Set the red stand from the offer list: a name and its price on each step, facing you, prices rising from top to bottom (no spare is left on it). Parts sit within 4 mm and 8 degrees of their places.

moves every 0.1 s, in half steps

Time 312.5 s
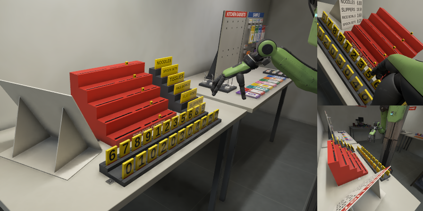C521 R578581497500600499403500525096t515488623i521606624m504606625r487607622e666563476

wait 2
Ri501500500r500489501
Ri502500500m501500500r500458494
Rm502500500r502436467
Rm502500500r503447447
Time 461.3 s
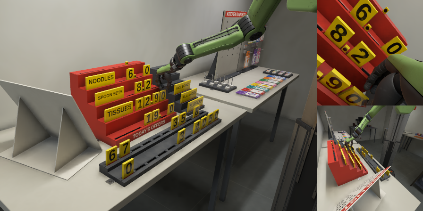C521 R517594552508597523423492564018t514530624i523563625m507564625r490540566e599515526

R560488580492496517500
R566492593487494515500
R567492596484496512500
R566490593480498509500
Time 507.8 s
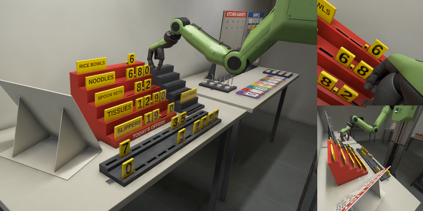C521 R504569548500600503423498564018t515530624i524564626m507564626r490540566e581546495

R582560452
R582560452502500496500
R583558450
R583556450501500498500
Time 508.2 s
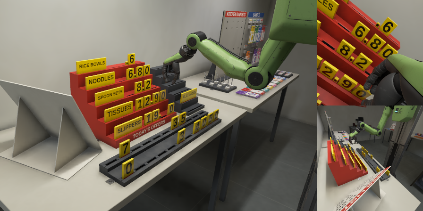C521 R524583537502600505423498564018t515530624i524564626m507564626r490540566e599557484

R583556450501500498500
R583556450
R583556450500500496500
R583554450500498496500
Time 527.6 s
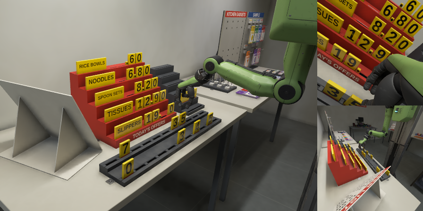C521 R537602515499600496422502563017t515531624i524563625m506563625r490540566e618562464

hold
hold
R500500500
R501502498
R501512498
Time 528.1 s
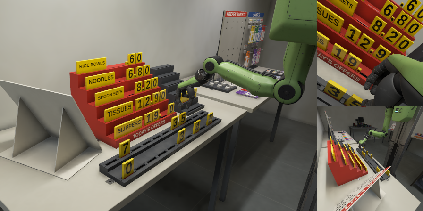C521 R537602515499600496422502563017t515531624i524563625m506563625r490540566e618562463

R500526500
R500536500
R500540500t500504500i500497500m500496500
R500536500i500496500
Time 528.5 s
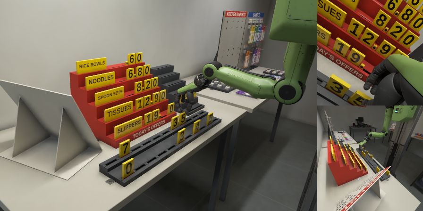C521 R537609515499600496422502563017t515531624i524563625m506563625r490540566e619562463

R500528500t500504500m500495500
R500516500t500504500i500496500m500495500
Rt500504500i500496500m500495500
Rt500504500i500496500m500495500
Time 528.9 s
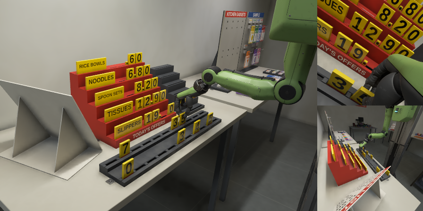C521 R537613515499600496422502563007t515535624i524558625m506557625r490540566e619562463

R500496500t500499500i499496500m500501500
R500484500t500504499i499499500m500499499
R497472501t501510497i499498499m500496498r500500498
R490470509502500501500t502515495i499496498m500493497r500500497
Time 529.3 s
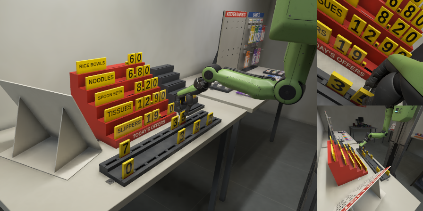C521 R537610515499600496422502563005t515536624i524556626m506556625r490540566e619562463

R478474517501500503500t502515495i499494498
R459480531503502503500i499493497m499492496r500500497
R441486543502502505500r500500497
R435490549502500505500
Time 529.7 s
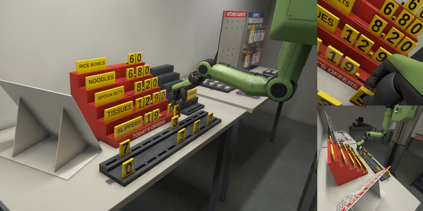C521 R529606521497600498423499563003t515538624i524556625m506556625r490540562e611562468

R437494548505500504500r500500497
R451496541503500503500
R466498529503502503500m500493497r500501497
R483500515
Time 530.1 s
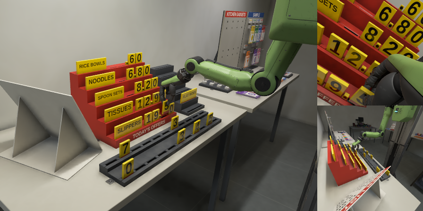C521 R518605529495600499423496563003t515538624i524556625m506556625r490540559e602559475

hold
R500500500r500501498
hold
R500502500
R500510500503498499500r500501499
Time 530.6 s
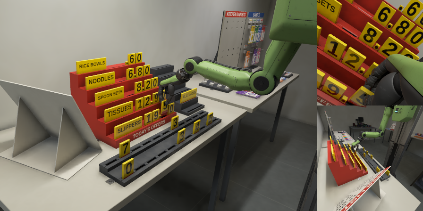C521 R517605530494600500423495564003t515538624i524556625m507556625r490542556e601559476

R500520500
R500520500501498498500
R500516500
R500512500
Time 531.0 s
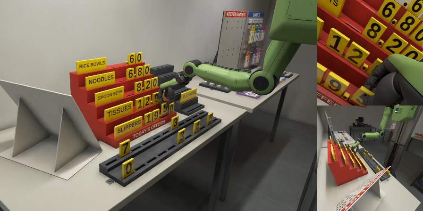C521 R517609530495600501422496562003t515538624i524556625m507556625r490543555e601559476

R500512500
R500516500
R500518500
hold
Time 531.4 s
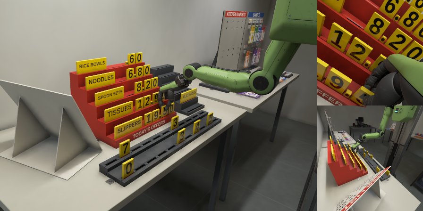C521 R517612530495600501422496562003t515538624i524556625m507556625r490543555e601559476

hold
R500500500
hold
Rt501510497i499495499m499494498
Rt500503499i500498499m500498499
Rt500499500i500501500m500501500
R500500500t500498500i500502500m500502500
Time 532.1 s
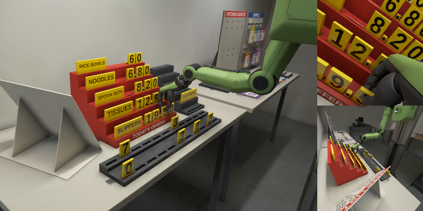C521 R517613530495600501422495562006t515536624i524557625m507557626r490543555e601559476

Rt500497500i500504500m500504500
Rt500496500i500504500m500504500
Rt500495500i500505500m500505500r500498505
Rr500498507
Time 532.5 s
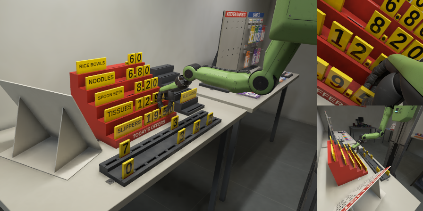C521 R517613530495600501422495562015t515532624i524562625m507562626r490541558e601559476

Rr500498508
Ri499501500r500499506
hold
Rr500500502
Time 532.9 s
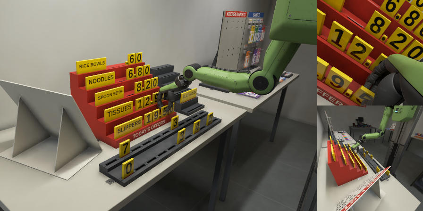C521 R517613530495600501422495562017t515530624i523563625m507562625r490540565e601559476

R500496500m499502500
R500480500r500500501
R502466496m500501500
R507462483499500502500
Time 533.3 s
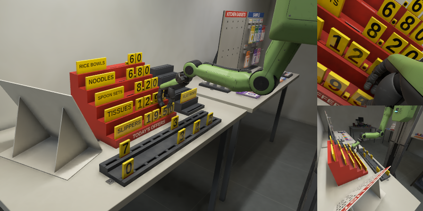C521 R517608530494600501422495562018t515530624i523563625m506564625r490540566e601559476

R517468464498500506500
R529478440497500507500m500499500
R538486423494500509500
R539492414494498509500
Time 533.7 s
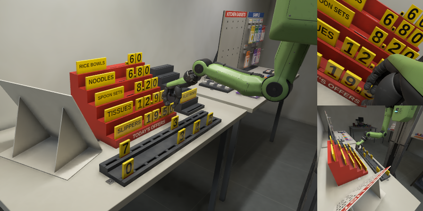C521 R524603517489599498422493563018t515530624i523564625m506563625r490540566e609561466

R531496418494498509500
R519496432495498507500
R509498452496498505500
R502500473
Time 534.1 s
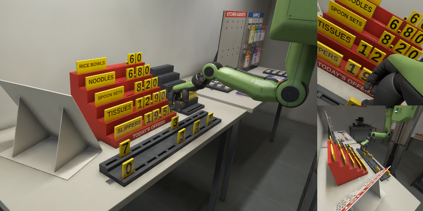C521 R528603504484599495422491562018t515530624i523564625m506563625r490540566e616562453

hold
hold
hold
R498520499
R499542497502500501500t500504500i500497500m500496500
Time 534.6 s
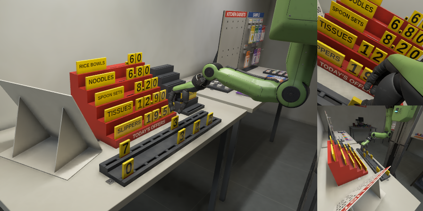C521 R527604503484599494422491562018t515530624i523564625m506563625r490540566e616561452

R499550497t500505500i500496500m500495500
R500544500i500496500m500495500
R500528500t500504500i500496500m500494500
R500510500t500504500i500496500m500495500
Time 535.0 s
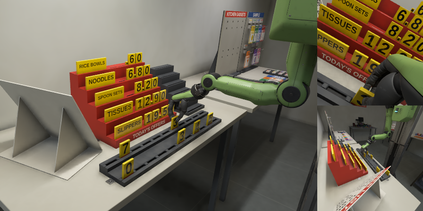C521 R527613503484599495422490561008t515535624i523559625m506558626r490540566e616561452

Rt500504500i500496500m500494500
R500496500t500499500i500495500m500500499
R500482500t500503499i500499500m500498499
R498466504t501510497i499498499m500496498r500500499
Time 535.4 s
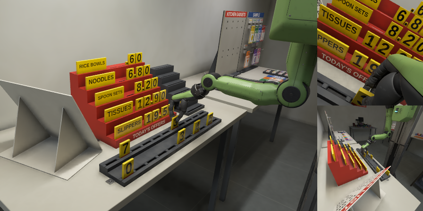C521 R527612503484599495422490561006t515535625i524556626m506556626r490540566e616561452

R492458520501502498500t502516495i499497498m499493497r500500497
R482456538499502497500t502516494i499494497m499492496
R462448551499504497500t501515495i499493497m499491496r500500497
R443438555r500500497
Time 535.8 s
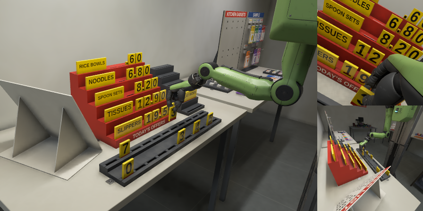C521 R523602510485599495423491563003t515538624i524557625m506555626r490540563e611562458

R435432553
R432430550r500500497
R430428549
R430428549r500501497
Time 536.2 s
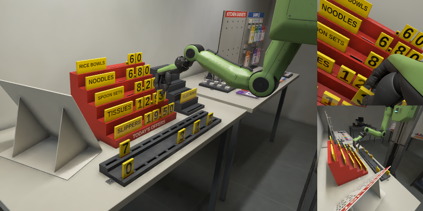C521 R509587521485599495423492563003t515537624i524556625m506555626r490540560e596559470

R431428547
R430428545
R430426545r500501498
R432424546500502500500
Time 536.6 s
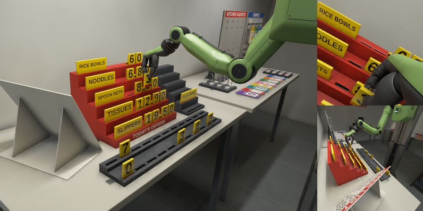C521 R494572531485599494423492563003t515537624i524556625m506555626r490541557e579550482

R434426546
R431428547r500502499
R428436550
R426448554502502501500
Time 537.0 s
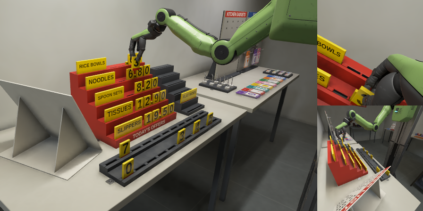C521 R479557541486599494423493563003t515537624i524556625m506555626r490543556e565536493

R429468551
R437484548503502503500
R455496536
R472500525503500503500
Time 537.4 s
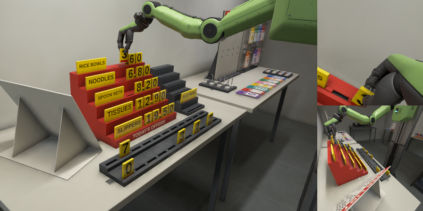C521 R467553550485599495424491564003t515537624i524556625m506555626r490544555e555519501

R488502513503500503500
R496500505
hold
R500500500
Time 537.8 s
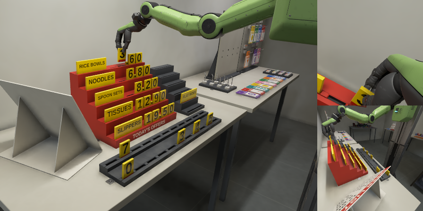C521 R464553552483599497424489564003t515537624i524556625m506555626r490544555e554517502

hold
hold
hold
R500502500
hold
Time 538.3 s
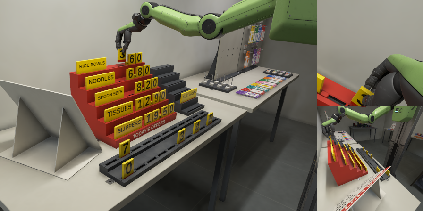C521 R464553552483599497424489564003t515537624i524556625m506555626r490544555e554517502

hold
hold
R501500498503496497500
R501502498506492496500
R497506497507490494500
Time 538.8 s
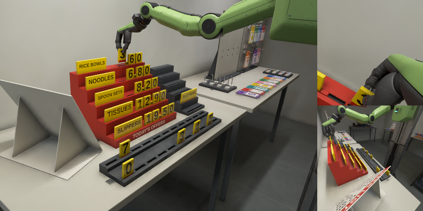C521 R464553552485599498422489562003t515537624i524556625m506555626r490544555e554517501

R497512497506490496500
R499514497505494498500
R501518498
R500516500
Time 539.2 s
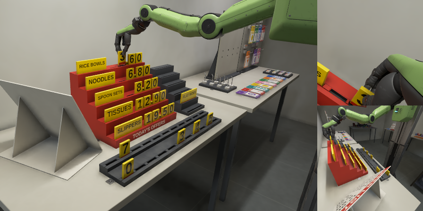C521 R464556552487599501419489558003t515537624i524556625m506555626r490544555e554517501

R500516500
R500516500
R500518500
R500514500
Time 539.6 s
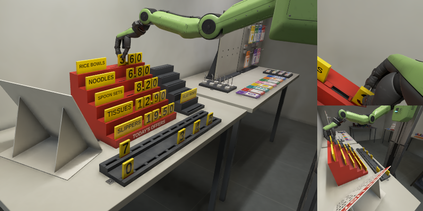C521 R464560552487599501419489558003t515537624i524556625m506555626r490544555e554517501

hold
hold
Rt500511496i499495498m500494497
R500500500t500504499i500498500m500498499
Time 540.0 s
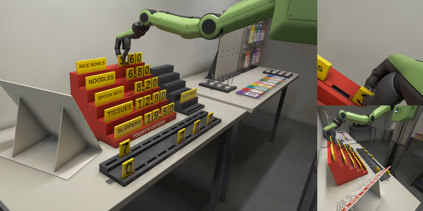C521 R464560552487599501419489558003t515537624i524556625m507555626r490544555e554517501

Rt500499500i500501500m500501500
Rt500498500i500502500m500502500
Rt500497500i500504500m500503500
Rt500496500i500505500m500504500
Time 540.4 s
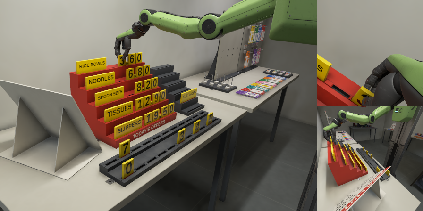C521 R464561552487599501419489558009t515534625i524559625m507557626r490544555e554517501

Rt500495500i500505500m500507500r500498504
Ri500503500r500497506
Rr500498507
Rm500501499r500499506
